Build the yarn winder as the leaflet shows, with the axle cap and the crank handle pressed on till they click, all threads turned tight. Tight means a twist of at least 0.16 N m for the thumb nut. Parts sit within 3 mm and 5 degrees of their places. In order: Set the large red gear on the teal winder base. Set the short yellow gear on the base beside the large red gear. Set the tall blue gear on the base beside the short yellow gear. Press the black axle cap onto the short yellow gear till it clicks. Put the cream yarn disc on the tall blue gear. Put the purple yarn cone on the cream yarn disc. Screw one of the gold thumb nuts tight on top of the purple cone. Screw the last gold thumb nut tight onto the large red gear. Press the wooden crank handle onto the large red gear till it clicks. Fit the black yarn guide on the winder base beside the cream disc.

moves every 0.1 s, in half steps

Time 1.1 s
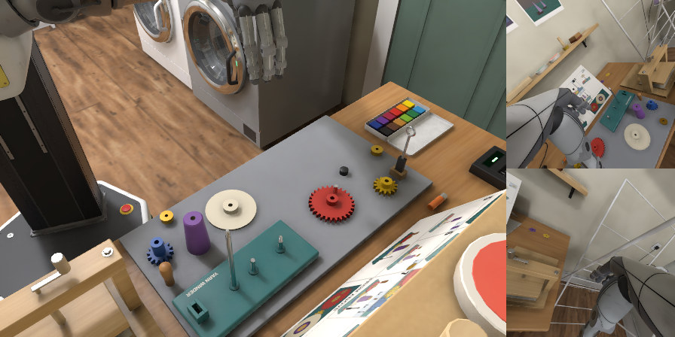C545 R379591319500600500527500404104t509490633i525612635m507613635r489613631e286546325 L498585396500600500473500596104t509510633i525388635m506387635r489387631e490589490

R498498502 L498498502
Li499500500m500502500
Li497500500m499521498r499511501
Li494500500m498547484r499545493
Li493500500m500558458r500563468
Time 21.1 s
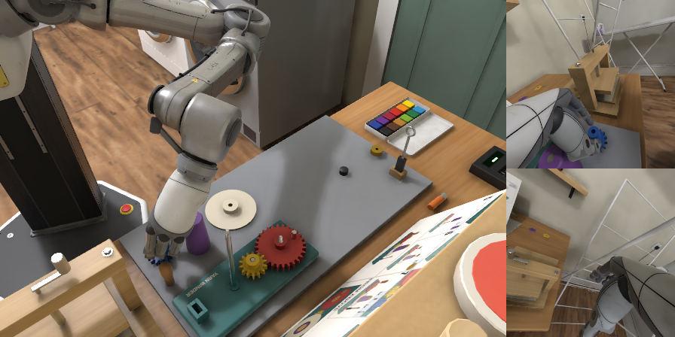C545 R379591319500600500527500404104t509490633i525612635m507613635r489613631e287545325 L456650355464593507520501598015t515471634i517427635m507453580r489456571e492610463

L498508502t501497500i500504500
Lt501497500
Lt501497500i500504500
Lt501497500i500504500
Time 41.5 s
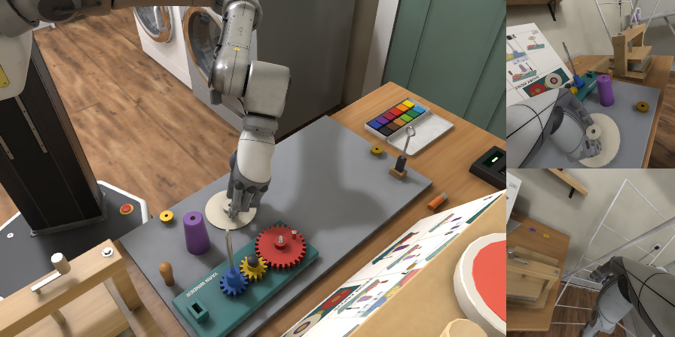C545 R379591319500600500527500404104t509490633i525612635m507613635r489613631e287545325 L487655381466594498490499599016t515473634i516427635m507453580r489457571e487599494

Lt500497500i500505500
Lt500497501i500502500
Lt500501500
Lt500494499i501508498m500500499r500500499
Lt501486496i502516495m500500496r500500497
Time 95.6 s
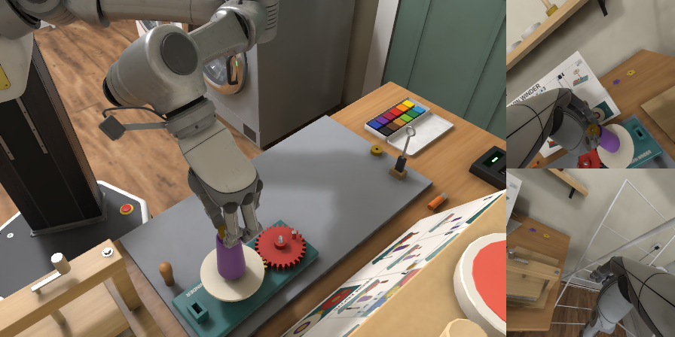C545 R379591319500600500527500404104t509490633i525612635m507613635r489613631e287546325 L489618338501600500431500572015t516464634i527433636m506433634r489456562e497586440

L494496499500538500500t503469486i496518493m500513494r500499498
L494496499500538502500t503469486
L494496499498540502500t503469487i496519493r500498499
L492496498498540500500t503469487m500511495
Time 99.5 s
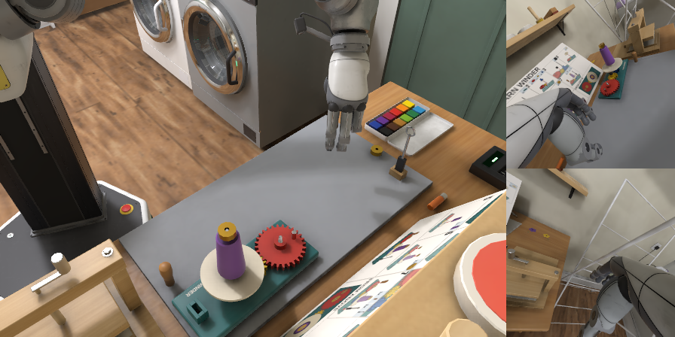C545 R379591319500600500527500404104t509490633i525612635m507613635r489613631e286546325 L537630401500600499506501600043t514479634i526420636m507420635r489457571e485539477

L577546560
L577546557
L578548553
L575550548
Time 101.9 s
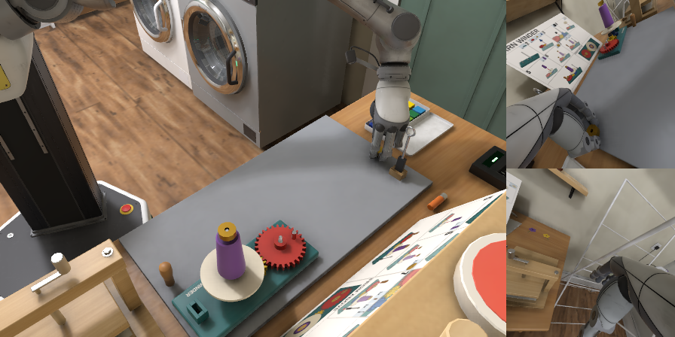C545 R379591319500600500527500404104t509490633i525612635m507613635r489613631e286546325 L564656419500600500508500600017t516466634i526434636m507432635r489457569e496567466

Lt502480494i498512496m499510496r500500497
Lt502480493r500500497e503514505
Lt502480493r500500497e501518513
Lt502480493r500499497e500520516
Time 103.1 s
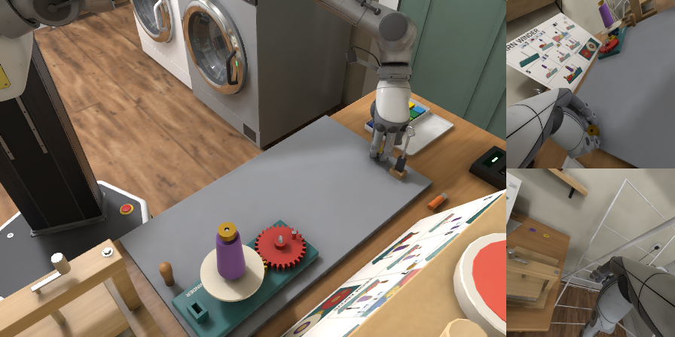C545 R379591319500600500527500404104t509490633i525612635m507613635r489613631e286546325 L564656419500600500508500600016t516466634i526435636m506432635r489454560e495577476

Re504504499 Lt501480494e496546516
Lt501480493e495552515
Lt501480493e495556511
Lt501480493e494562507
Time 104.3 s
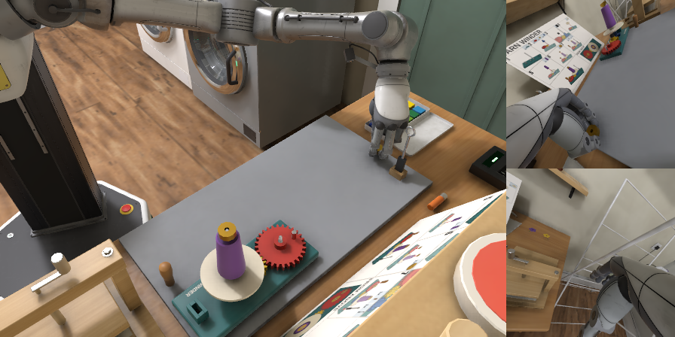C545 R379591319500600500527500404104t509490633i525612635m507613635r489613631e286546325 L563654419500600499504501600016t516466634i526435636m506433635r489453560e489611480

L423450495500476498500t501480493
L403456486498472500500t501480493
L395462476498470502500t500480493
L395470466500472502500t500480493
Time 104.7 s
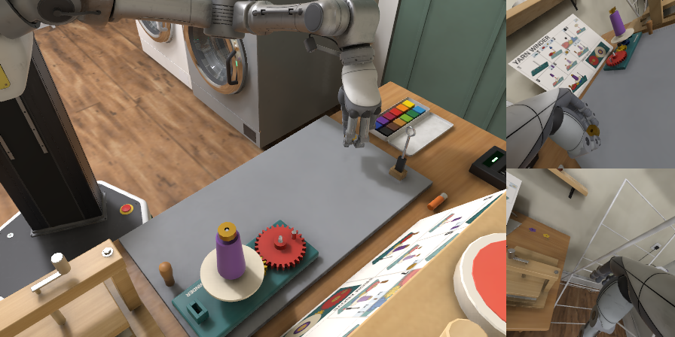C545 R379591319500600500527500404104t509490633i525612635m507613635r489613631e286546325 L545644415501600500484500599016t516466634i526435636m506433635r489453560e480616497

L399476457500474502500t500480493
L404478445500474502500t500480493
L410480436498474502500t500480493
L418480426498474502500t500480494
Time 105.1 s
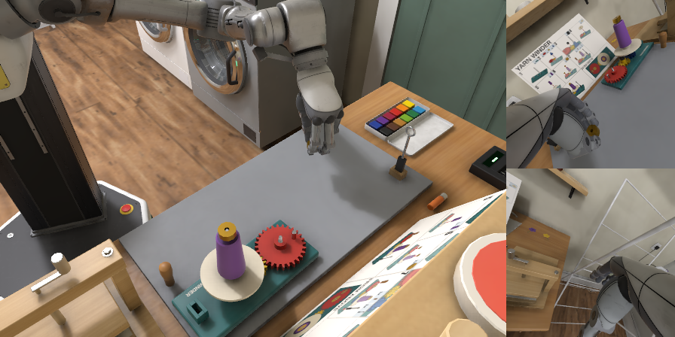C545 R379591319500600500527500404104t509490633i525612635m507613635r489613631e287546325 L527640406501600501466500594016t516466634i526435636m506433635r489453560e476619500

L426482418500474502500t500480494
L438486410500476502500t500480493
L448488404498476502500t500480493
L459490399498474502500t500480493
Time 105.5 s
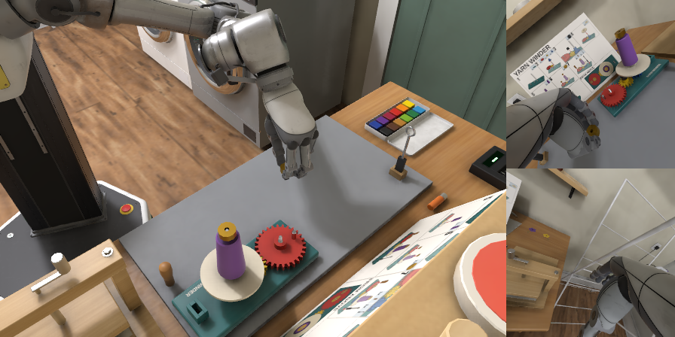C545 R379591319500600500527500404104t509490633i525612635m507613635r489613631e287546325 L512637384500600500447500585016t516466634i526435636m506433635r489453560e483619487

L471492395498472500500t500480493e533502391
L481496393498470500500t500480493e525508381
L489502393498470500500t500480493
L496512417498474500500t500480493
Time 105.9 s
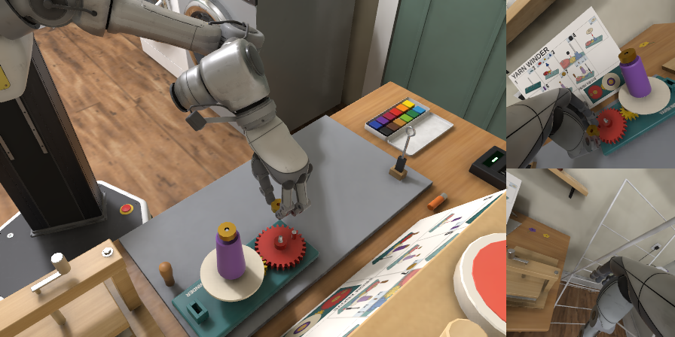C545 R379591319500600500527500404104t509490633i525612635m507613635r489613631e287546325 L508637361500600501429500571016t516466634i526435636m506433635r489453560e489620462

L498522454498482500500t500480494
L499520485498490500500t500480494
Lt500480494
L498500502t500480493
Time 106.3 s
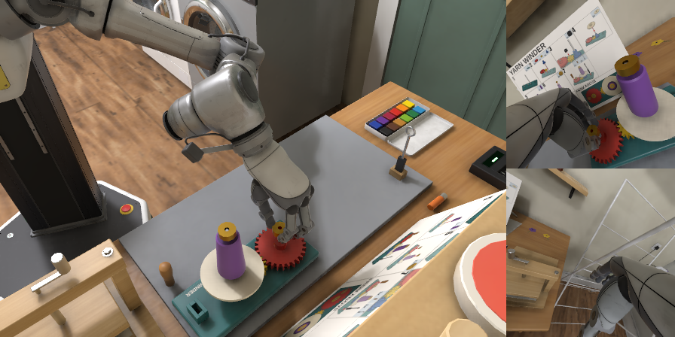C545 R379591319500600500527500404104t509490633i525612635m507613635r489613631e287546325 L508641355500600500423500564017t516467634i526435636m506433635r489453560e488623455

Lt500480493
Lt500480493
L500500500t500480493
L500502500500500498500t499480493
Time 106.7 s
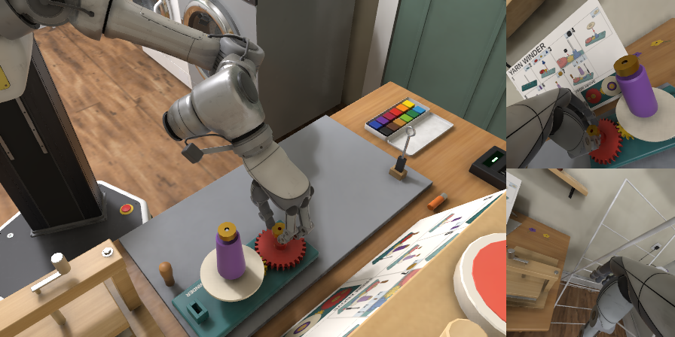C545 R379591319500600500527500404104t509490633i525612635m507613635r489613631e287546325 L508641355500600500423500564016t516466634i526435636m506433635r489453560e488623455

L500504500t499480493
L500506500t499480493
L498508502t499480493
L498508502t499480493
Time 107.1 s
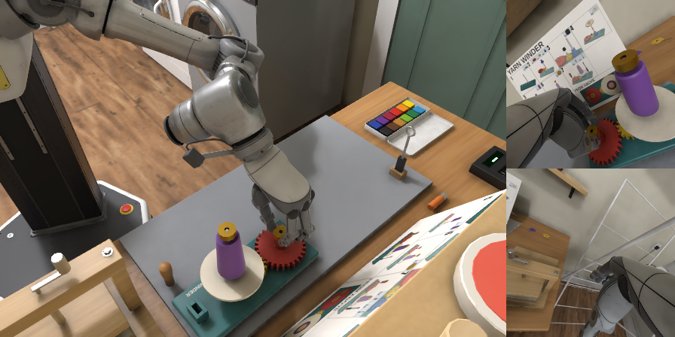C545 R379591319500600500527500404104t509490633i525612635m507613635r489613631e287546325 L509643354501600500423501564016t516466634i526435636m506433635r489453560e488624455

L498508502t499480494
L498508502t499480494
L498506502t499480493
Lt499480493
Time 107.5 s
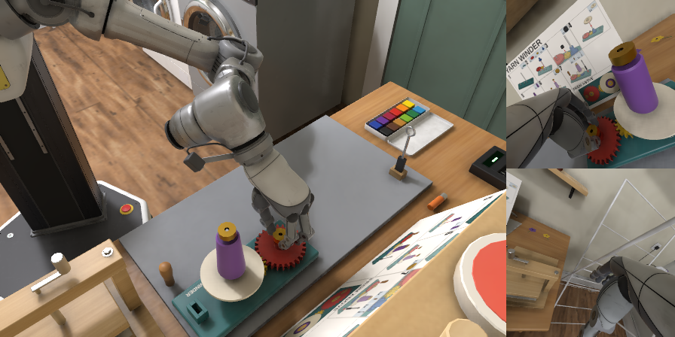C545 R379591319500600500527500404104t509490633i525612635m507613635r489613631e287546325 L509645354501600500423501564017t516467634i526435636m506433635r489453560e487624455

Lt499480493
Lt499480493
Lt499481494i498510497
Lt499491498i499505499m500504499
Lt500501500i500499500m500500501
Lm500499500
hold
Lt500500499i500499500m500499499
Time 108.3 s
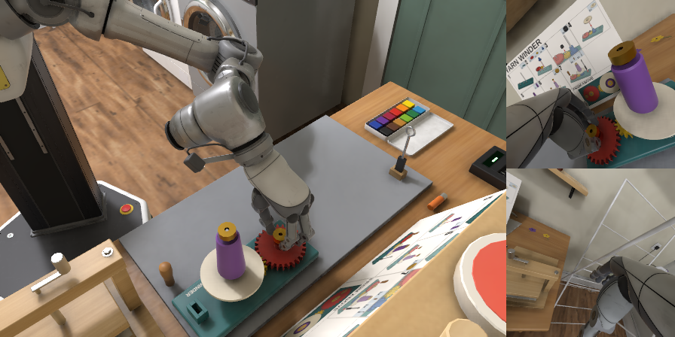C545 R379591319500600500527500404104t509490633i525612635m507613635r489613631e287546325 L509645354501600500423501564020t515469634i527434636m506431635r489453560e487625455

Lt500501500i500498500m500498500
Lt499505500i500494500m500494500r500501501
Lt499508500i499491500m500493500r500502505
Lt499505500m500495500r500501506
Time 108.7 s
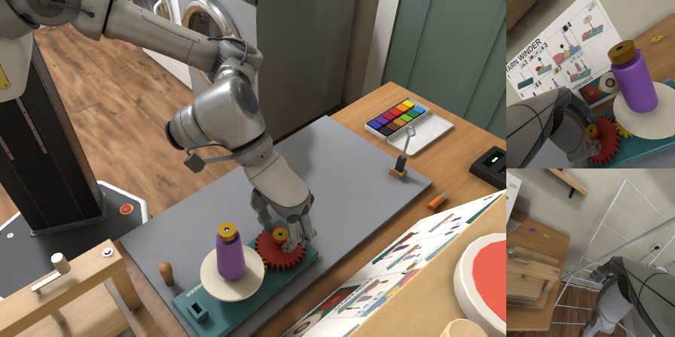C545 R379591319500600500527500404104t509490633i525612635m507613635r489613631e287546325 L509645354501600500423501564033t514475634i526427636m506425635r489455563e487625455

Lt500501500r500501506
Lt500499500r500501506
hold
Lr500501503
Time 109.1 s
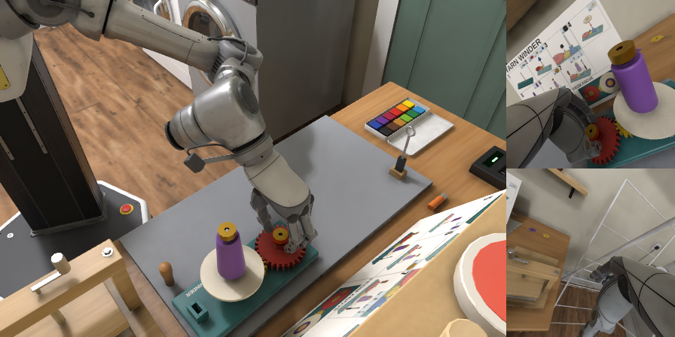C545 R379591319500600500527500404104t509490633i525612635m507613635r489613631e287546325 L509645354501600500423501564034t514475634i526424636m506424635r489456570e487625455

hold
L499496485500498500500
L501494461
L508494467500498500500
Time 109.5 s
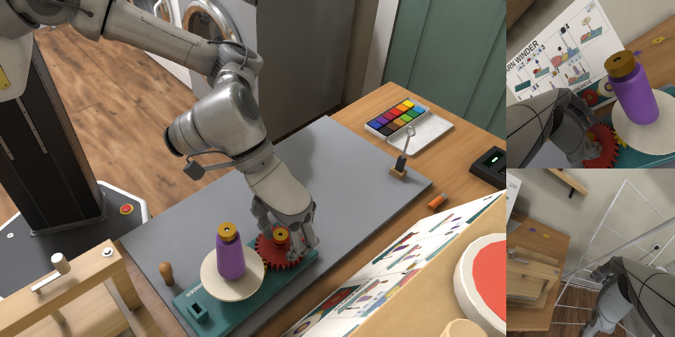C545 R379591319500600500527500404104t509490633i525612635m507613635r489613631e287546325 L509645349500600500423500563036t514477634i526424636m506424635r489457571e487625451

L516494500
L530496523
L542496530t501493499
L515498540t502487499
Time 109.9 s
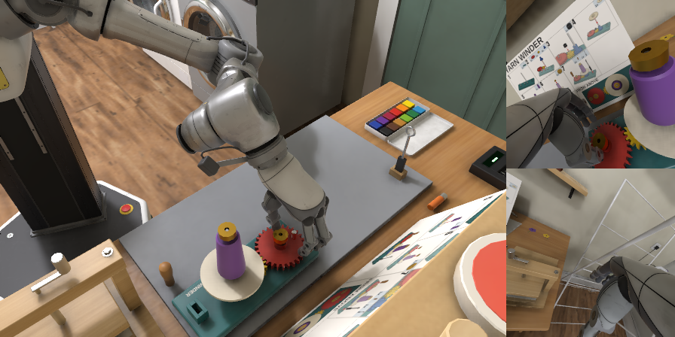C545 R379591320500600500527500404104t509490633i525612635m507613635r489613631e287546325 L515645353500600500422500563043t513483635i526424636m506424635r489457571e488623453

L463500553t503483499
L439498542
L449496507t500500501
L457498482t499504500i500505499
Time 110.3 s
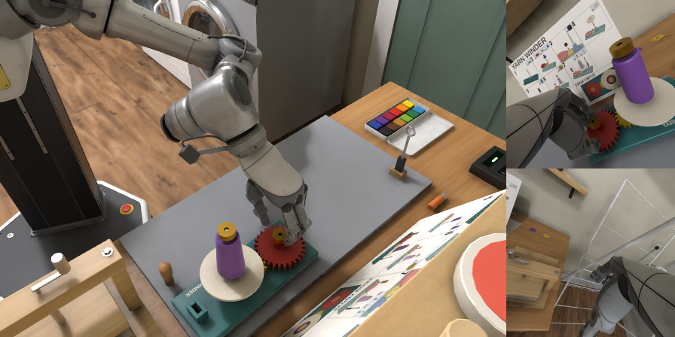C545 R379591319500600500527500404104t509490633i525612635m507613635r489613631e287546325 L506645358501600500422501562037t515471634i526415637m506422636r489457571e487625459

L454500477i500511498
L481500467i499512498m501506499
L530500449i499505499m502515498e507488452
L554498463i500499500m501513497
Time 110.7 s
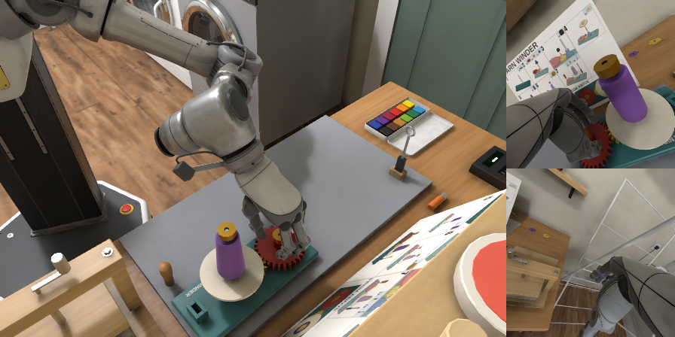C545 R378591319500600500527500404104t509490633i525612635m507613635r489613631e286546325 L507645349501600500422500563032t515474634i525427635m507425635r489457571e487625451

L546498498m501503499
L536498523m500499500
L544498531t501494500m500497501
L515498540t502487500
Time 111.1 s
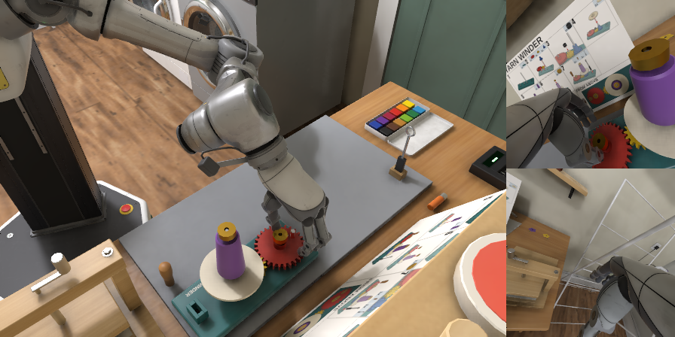C545 R379591320500600500527500404104t509490633i525612635m507613635r489613631e287546325 L515645353500600500422500563043t513483635i526425635m507425635r489457571e488623453

L463498555t503484499
L437498541
L450496505t500500499
L457498482i500505500
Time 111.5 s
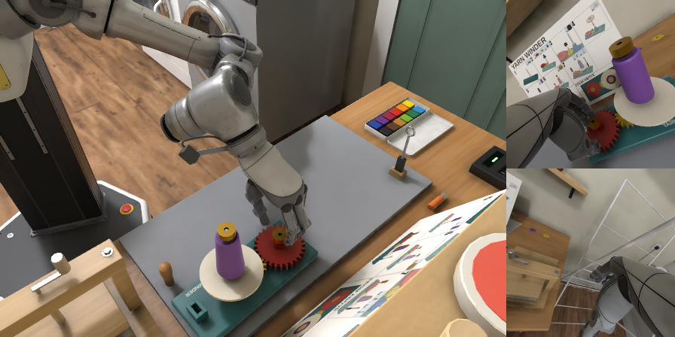C545 R379591319500600500527500404104t509490633i525612635m507613635r489613631e287546325 L506645358501600500422501562037t515472634i526416636m507421636r489457571e487625459

L454500477t499503500i500511499
L481500467i499512499
L530500449i499506499m501515497
L554498463i500499500m500513497
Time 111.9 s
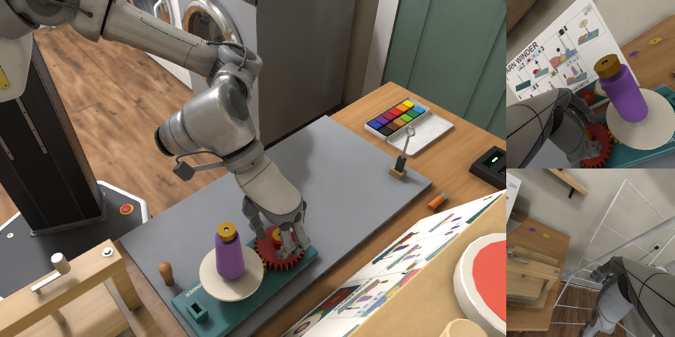C545 R378591319500600500527500404104t509490633i525612635m507613635r489613631e286546325 L505645351501600500422500563033t515474634i526427635m507423635r489457571e487625451

L546498498m500503499
L536498523m500498500
L544498531m500497501
L516500538t502487499e504490538
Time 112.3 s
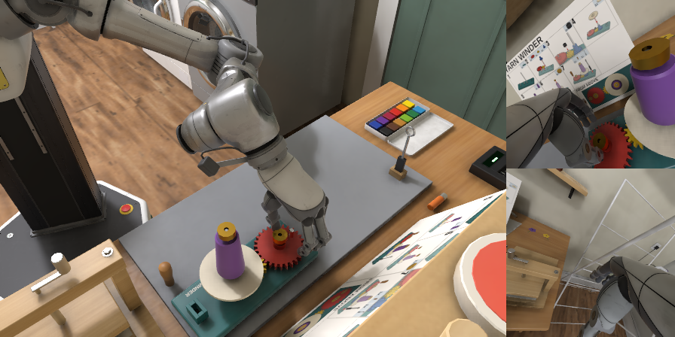C545 R379591320500600500527500404104t509490633i525612635m507613635r489613631e287546325 L515645354500600500422500563043t513483635i526425635m507425635r489457571e488623453

L463500553t503484499
L437496541
L449494507t500499500
L459498482t499503500
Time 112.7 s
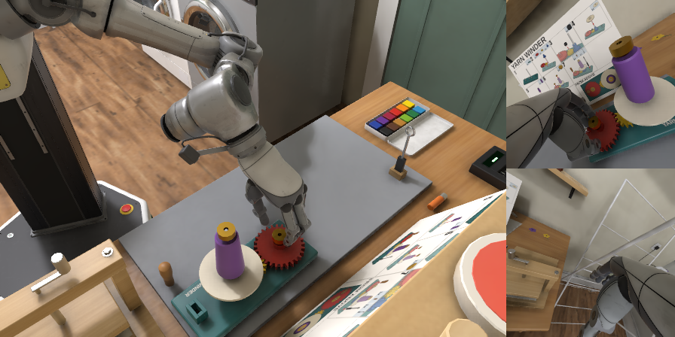C545 R379591319500600500527500404104t509490633i525612635m507613635r489613631e287546325 L506645358501600500422501562037t515471634i526415636m507422636r489457571e487624460

L454500477i499511499
L479500465i499512499
L530500447m501514497
L556498461i500501500m500513497
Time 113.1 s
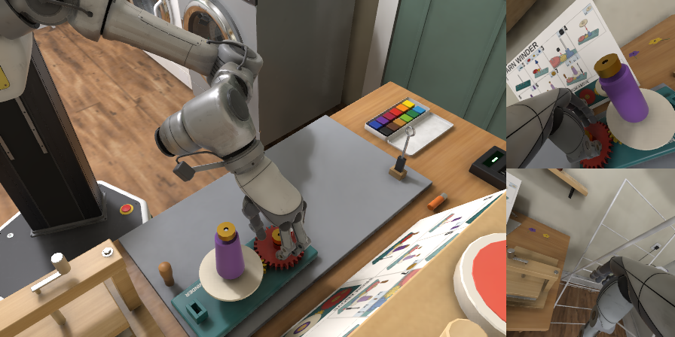C545 R378591319500600500527500404104t509490633i525612635m507613635r489613631e286546325 L505645351501600500422500563033t515474634i526427635m507423635r489457571e487625451

L544498498i500497500m500503499
L536498523m500499500
L544498531t501494500m500497501
L540498521t502487499
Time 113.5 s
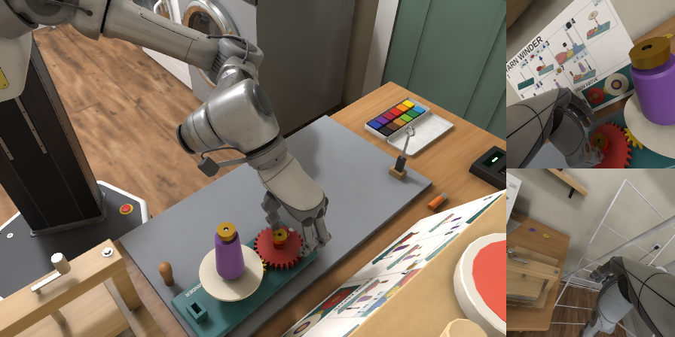C545 R378591319500600500527500404104t509490633i525612635m507613635r489613631e287546325 L514645353500600500422500563045t512486635i526424635m507425635r489457571e488623453

L521498507t503484499
Lt502487498
Lt501493499
hold
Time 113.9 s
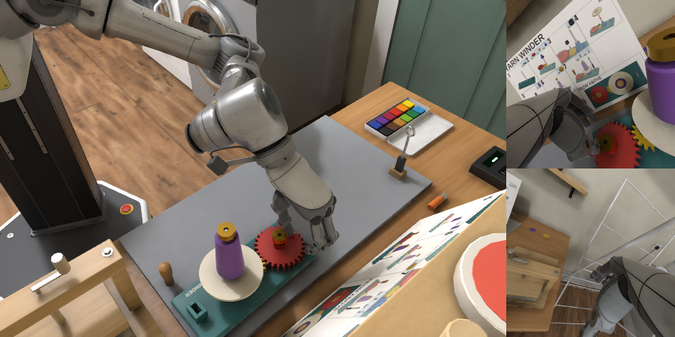C545 R379591319500600500527500404104t509490633i525612635m507613635r489613631e287546325 L517645353500600500422500563031t515471634i526424635m507424635r489457571e488622454

L475496519
L440498546t500498500
L431498540t500502501
L449496507t499505501
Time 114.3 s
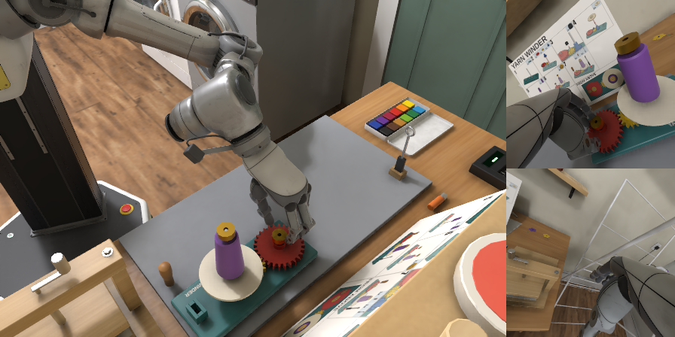C545 R379591319500600500527500404104t509490633i525612635m507613635r489613631e287546325 L507645359501600499422501563033t515469634i526417636m507424635r489457571e487624460

L459500482t499505500e500502473
L456500478t499505500i500510499
L481500467i499511499m501506499
L530502449m501514497
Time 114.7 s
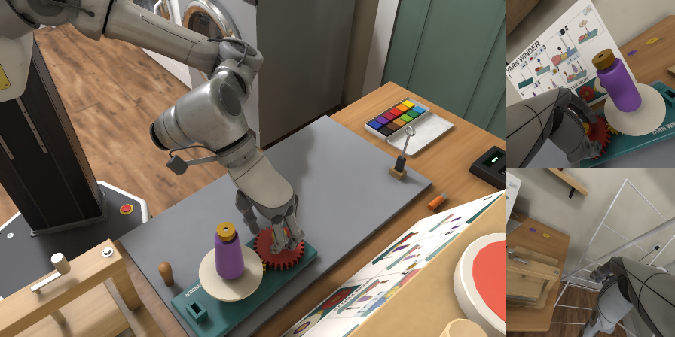C545 R379591319500600500527500404104t509490633i525612635m507613635r489613631e287546325 L504645352501600500422501563035t514474634i526426635m507421636r489457571e487625454

L554498461i499500500m500512497
L544498498i500497500m500503499
L536498523m500499501
L544498531t501493499m500497501
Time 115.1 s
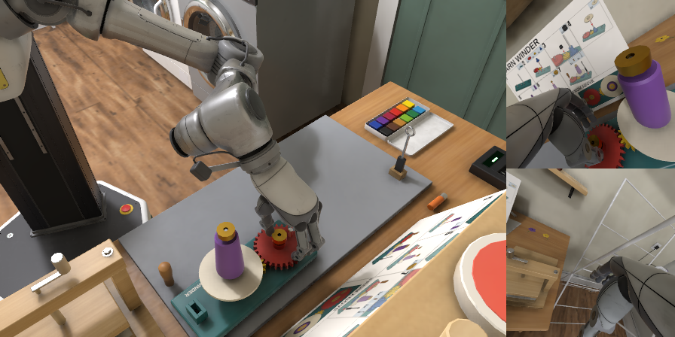C545 R378591319500600500527500404104t509490633i525612635m507613635r489613631e287546325 L512645352500600500422500563046t512487635i525424635m507426635r489457571e488623452

L518498539t502486499
L463500553t503483499
L438498539
L450496505t500499500
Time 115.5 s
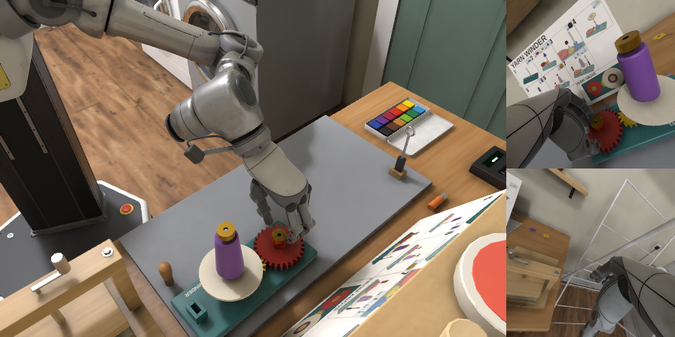C545 R379591319500600500527500404104t509490633i525612635m507613635r489613631e287546325 L507645359501600500422501563034t515470634i525417636m507424635r489457571e487624461

L459498482t499503500
L456500478i500510499
L481500467i500511499m501506499
L530500449t500501500m501514498
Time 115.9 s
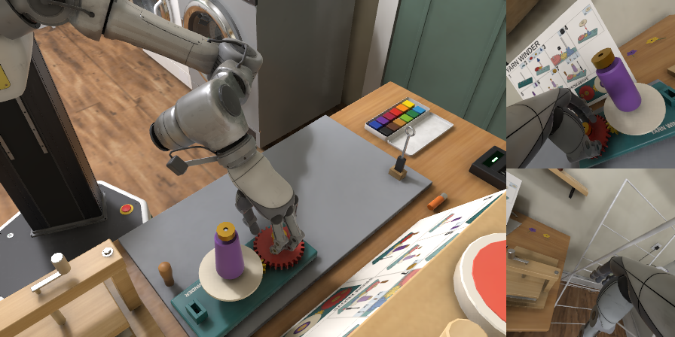C545 R379591319500600500527500404104t509490633i525612635m507613635r489613631e287546325 L503646353501600500422501563034t515474634i526426635m507420636r489457571e487625454

L556498461i500501500m501513497e510482465
L546498498i500498500m500503499
L536496523i500497500m500499500
L545498529m500497501
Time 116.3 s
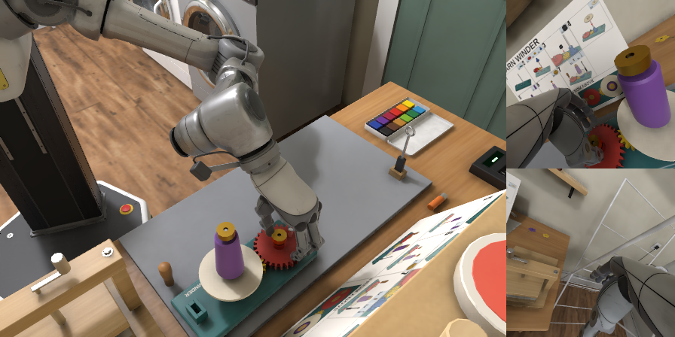C545 R378591319500600500527500404104t509490633i525612635m507613635r489613631e287546325 L512645352500600500422500563045t512487635i526425635m507426635r489457571e488622452

L518498537t502487499
L463500553t503483499
L437498541t502490499
L449496507t500499500
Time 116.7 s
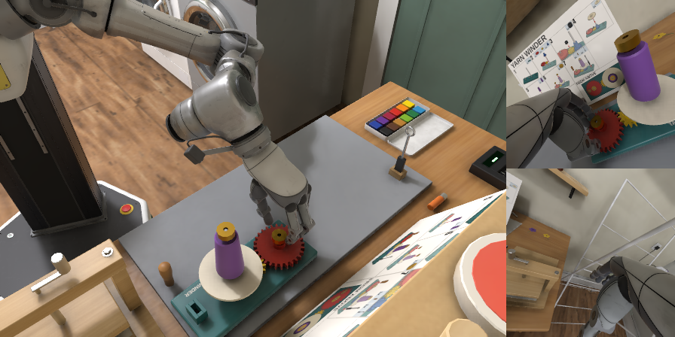C545 R379591319500600500527500404104t509490633i525612635m507613635r489613631e287546325 L507646360501600499422501563034t515470634i526417636m507424635r489457571e488623461

L459498481t499503500
L456500476i499510499
L481500467i499511499
L530500449m501513497
